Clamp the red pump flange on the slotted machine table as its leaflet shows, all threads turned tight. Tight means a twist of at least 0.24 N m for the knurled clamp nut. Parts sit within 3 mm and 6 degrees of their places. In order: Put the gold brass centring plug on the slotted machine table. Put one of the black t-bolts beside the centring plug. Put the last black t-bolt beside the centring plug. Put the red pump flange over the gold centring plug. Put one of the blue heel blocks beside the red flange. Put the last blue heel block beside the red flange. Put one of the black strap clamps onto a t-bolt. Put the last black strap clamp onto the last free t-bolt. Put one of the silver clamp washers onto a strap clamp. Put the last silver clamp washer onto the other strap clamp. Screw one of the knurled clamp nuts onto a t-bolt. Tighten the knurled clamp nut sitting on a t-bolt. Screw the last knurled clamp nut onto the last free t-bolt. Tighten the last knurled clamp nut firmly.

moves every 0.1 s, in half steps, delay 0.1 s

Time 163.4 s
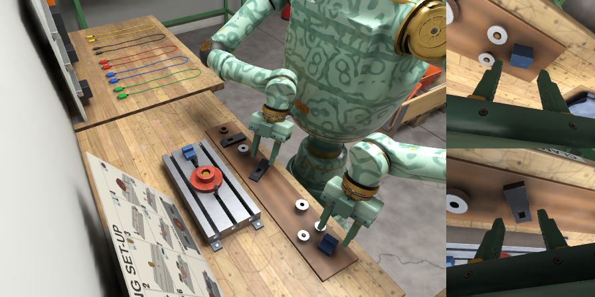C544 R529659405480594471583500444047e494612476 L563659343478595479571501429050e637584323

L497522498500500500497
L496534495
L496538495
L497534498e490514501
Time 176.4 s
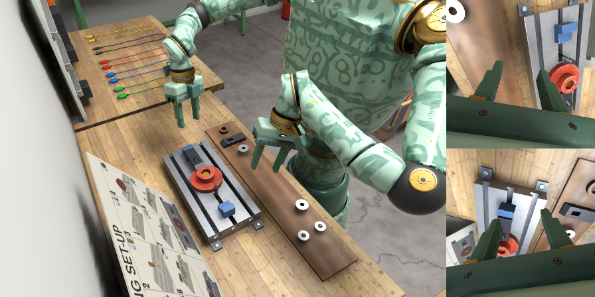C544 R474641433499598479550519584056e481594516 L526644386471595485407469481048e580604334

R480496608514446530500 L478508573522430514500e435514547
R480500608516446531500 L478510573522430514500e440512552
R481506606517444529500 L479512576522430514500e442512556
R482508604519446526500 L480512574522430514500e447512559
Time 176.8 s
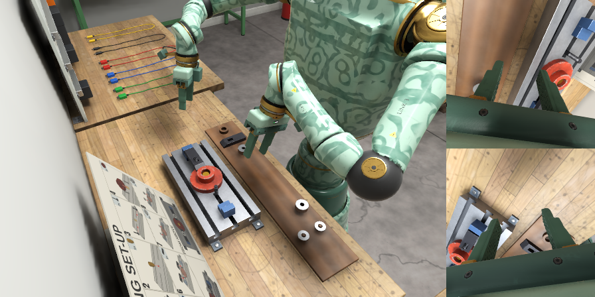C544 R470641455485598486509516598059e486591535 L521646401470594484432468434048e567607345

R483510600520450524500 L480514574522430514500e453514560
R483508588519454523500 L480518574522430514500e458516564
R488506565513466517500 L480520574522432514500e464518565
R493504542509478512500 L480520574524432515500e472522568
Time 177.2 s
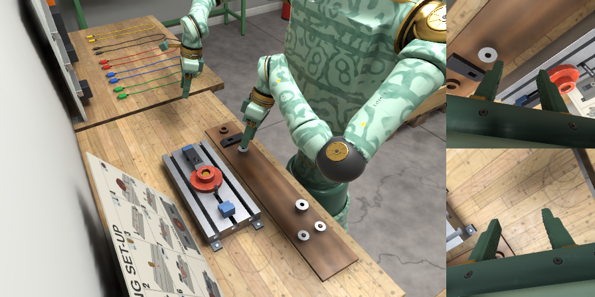C544 R467642473473596490476503597059e494586549 L516650417470594484476476406048e558610358

R498502522 L480522574524432515500
R500500507502496501500 L478524573524432515500
L479524572525432513500
L481524568523438512500
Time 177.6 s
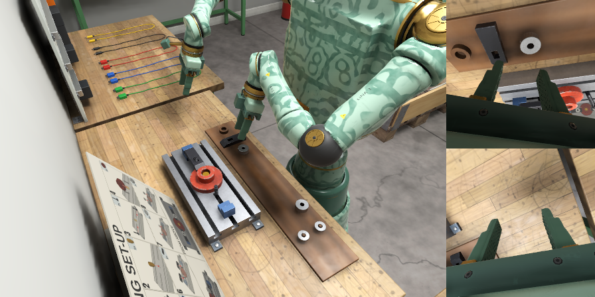C544 R467643475471595491471500596059e496584551 L512654430469594484519490402048e554613369

L487524548515456509500
L494524525508476505500
L500516507
L502506501502498501500
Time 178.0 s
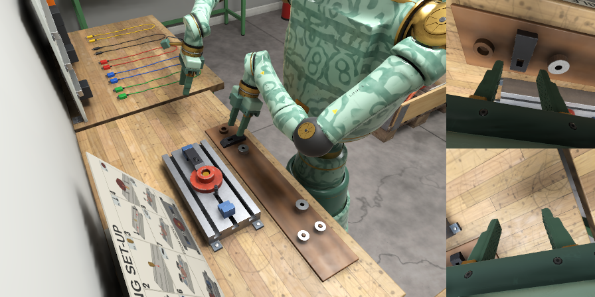C544 R466643475471595491471500596059e496584551 L510659439469594484546500411048e554617380

L500500500
hold
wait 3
L499500497
hold
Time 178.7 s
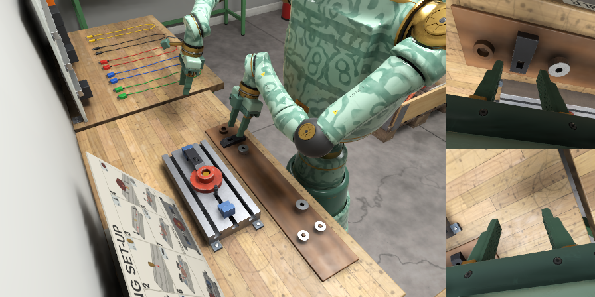C544 R467643475471595491471500596059e496584551 L510659439468594485546501411048e554617380

hold
hold
L500508500
L498520499500500500497
L498532499
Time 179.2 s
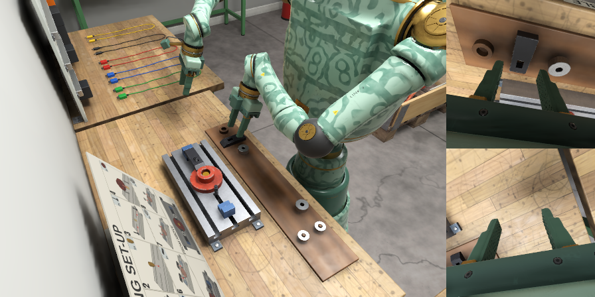C544 R467643475471595491471500596059e496584551 L510660439468594485546501411048e554617380

L497536498
L498532499
L498522499
L500510500
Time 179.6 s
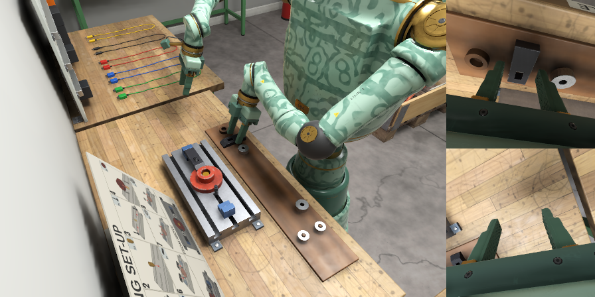C544 R466643475471595491471500596059e496584551 L509667438468594484546501411045e556620381

L500502500500500500460
L501500498500500500460
L500498500500500500471
hold
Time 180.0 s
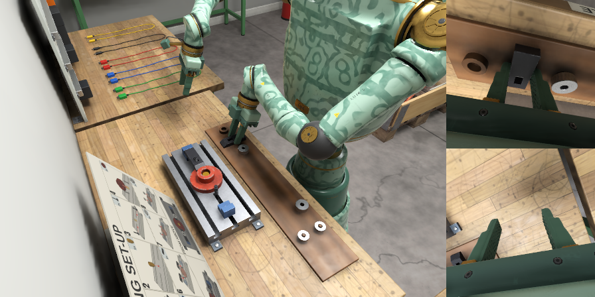C544 R467643475471595491471500596059e496584551 L509668438468594484546501411029e556620381

L500496500
L500482500
L500464500
L502444501
L503428499
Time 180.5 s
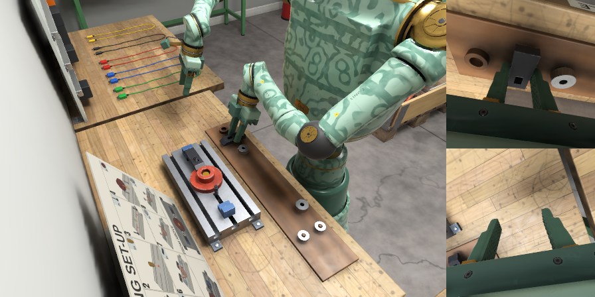C544 R466643475471595491471500596059e496584551 L509665438468594485546501411029e556619380

L500420496500504500500
L497422486499510502500
L492436460500526500500
L487454431500546500500
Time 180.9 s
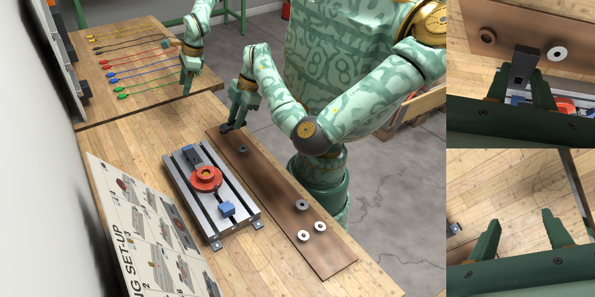C544 R466643475471595491471501596059e496584551 L509650437468593486543501410029e552614378

L481472408500560500500
L482484400499566502500
L482490400499568502500
L482494400499570502500e567500419
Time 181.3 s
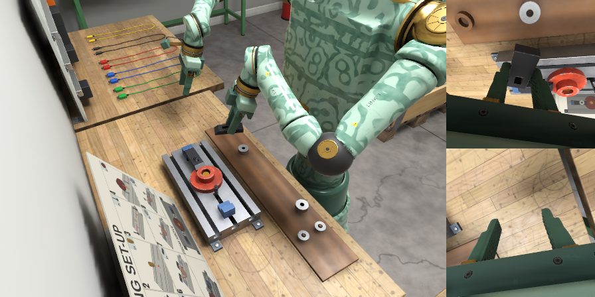C544 R466643475471595491471501596059e496584551 L505643420464593500505501400029e559613360

L483496398498570499500e564496431
L484500396497570501500e556490440
L485502399499568502500e547484451
L487508400499568502500e535484463
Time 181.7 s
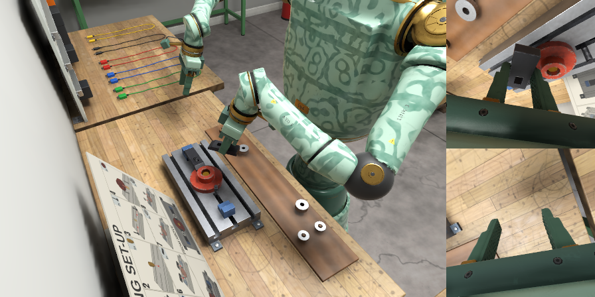C544 R466643475471595491471501596059e496584551 L501643399468593516457501410029e572612345

L487508403499566502500e521484473
L488508410499560502500e506486483
L491504431499548502500
L495504452497534501500
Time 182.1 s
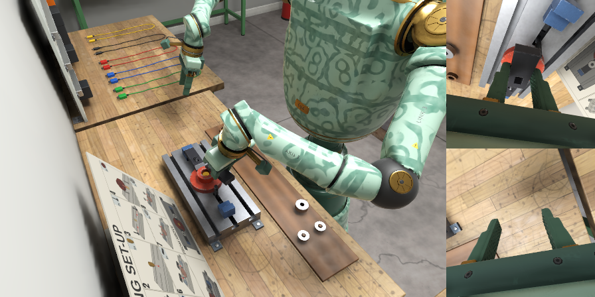C544 R467643475471595491471500596059e496584551 L498645377479593530419501442029e577608339

L497504475497518501500
L501506491
L503506499
L502502501
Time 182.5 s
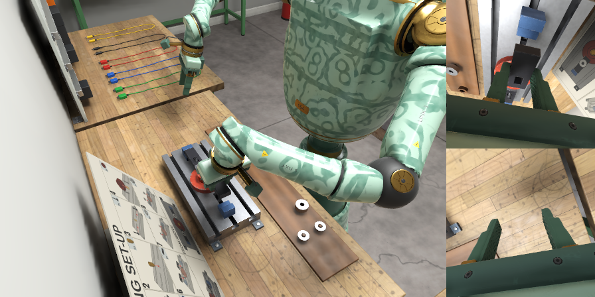C544 R466643475471595491471500596059e496584551 L498647372483593531412500452029e577608339

hold
L500496500500502500500
hold
L502498501
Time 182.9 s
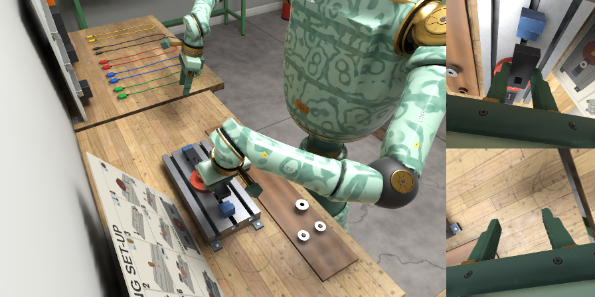C544 R466643475471595491471500596059e496584551 L498647372483593531412500452029e577608339

hold
hold
hold
L502498501
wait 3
L500506500502500501500
L500514500
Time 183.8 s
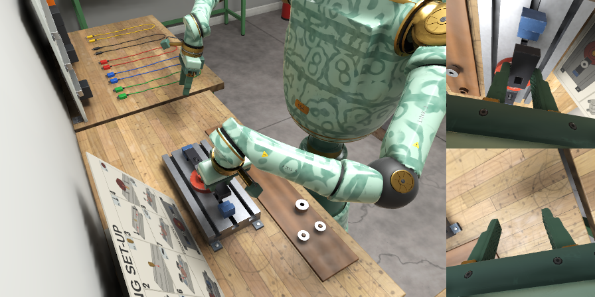C544 R466643475471595491471500596059e496584551 L498647373483593531412500452029e577608339

L499516502
L499514502
L502520501
L503528499
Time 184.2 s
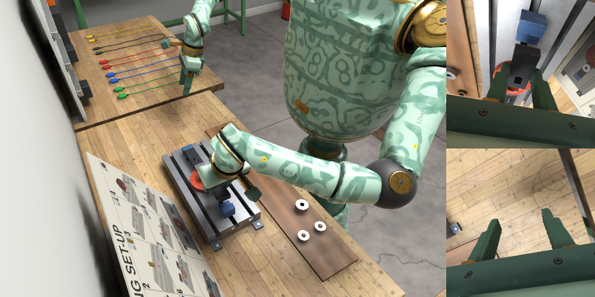C544 R466643475471595491471500596059e496584551 L497650373483593532412500453029e577610340

L503528499502498501500
L500524500
L502514501500500500500
hold
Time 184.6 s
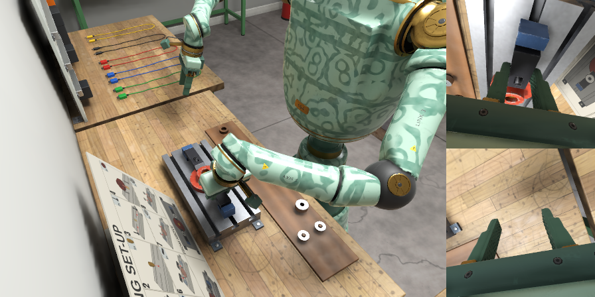C544 R467643475471595491471500596059e496584551 L497656373482593533412500452030e578613341

hold
L500502500500500500511
hold
hold
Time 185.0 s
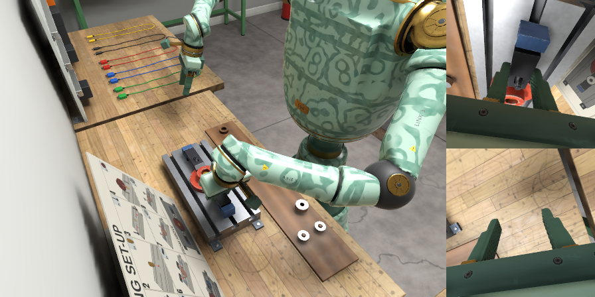C544 R467643475471595491471500596059e496584551 L498657373482593533412500452034e578613341

hold
L502488501
L502470501
L513454494494508501500
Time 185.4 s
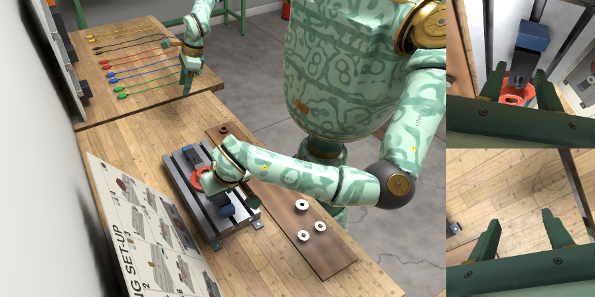C544 R467643475471595491471500596059e496584551 L498655373482593533412500452040e578613341

L534442483486520503500
L561446470474536508503
L586462459463550510500
L599480453459558510500
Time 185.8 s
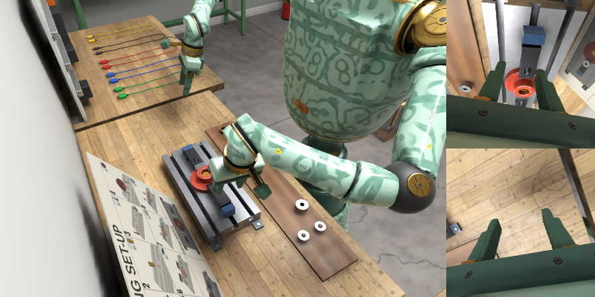C544 R466643475471595491471501596059e496584551 L509644367483596520404488474043e585606333

L605490452455562508500e580484465
L605498452456564503500e583486472
L603504451455564500500
L603512451455564496500
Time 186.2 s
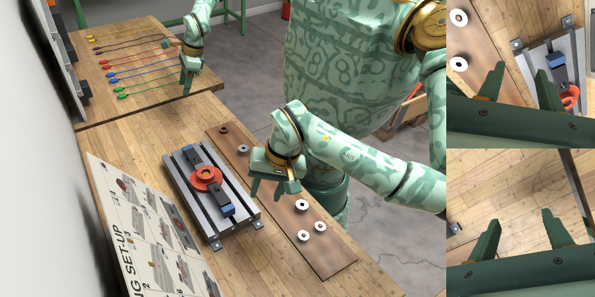C544 R467643475471595491471501596059e496584551 L527643359482598500403483517043e598603327

L603518451455562493500
L587532458462552493500
L560552471473536495500
L533560485485520498500
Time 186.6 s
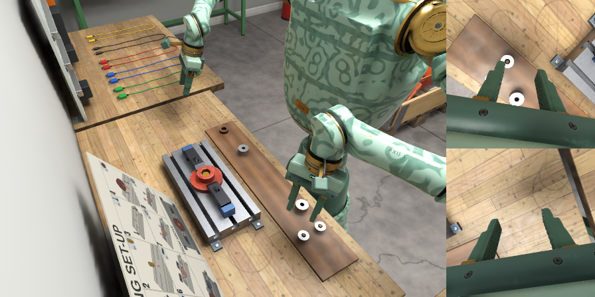C544 R467643475471595491471501596059e496584551 L546648349481596479418496556043e617599324

L513554494494508499500
L504536498
hold
hold
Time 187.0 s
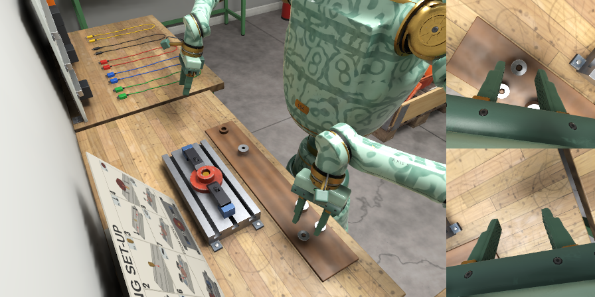C544 R466643475471595491471500596059e496584551 L549658348480595476421499561043e623601326

hold
L500500500
L500502500
L498510499
L498520499
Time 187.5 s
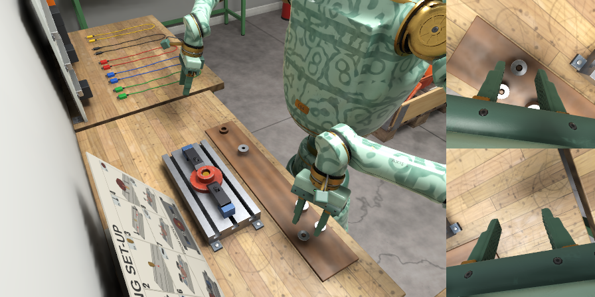C544 R467643475471595491471500596059e496584551 L548659348480595476421499561043e623602326

L497530498
L497534498500502500497
L498530496
L499522497
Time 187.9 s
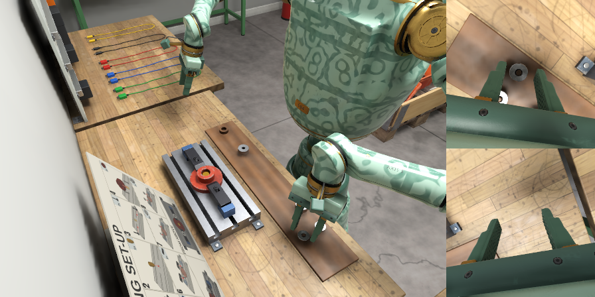C544 R467643475471595491471500596059e496584551 L548665348480595476421499562040e623604327

L500512500
hold
hold
L500498500500500500460
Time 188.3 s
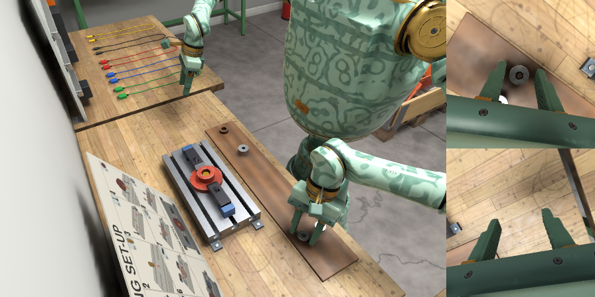C544 R467643475471595491471500596059e496584551 L548667347480595476421499562040e623605328

hold
L500500500
hold
L502496501
L502484501
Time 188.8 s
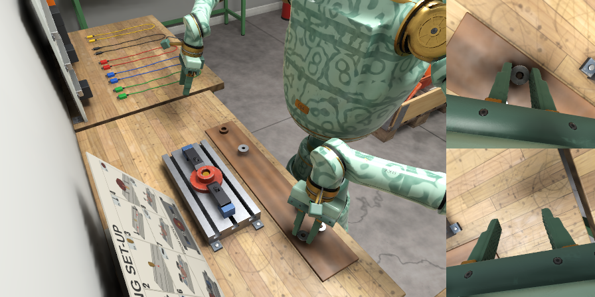C544 R467643475471595491471500596059e496584551 L548667347480595476421499562026e623605328

L500466500
L500446500
L498432499
L492426505500502500500
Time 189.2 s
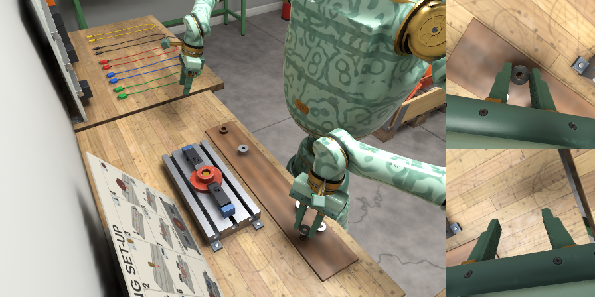C544 R467643475471595491471500596059e496584551 L548657347480595476421499562026e622601326

L478426512500508500500
L451444526500520500500
L425466538500530500500
L409482547500534500500e409538521
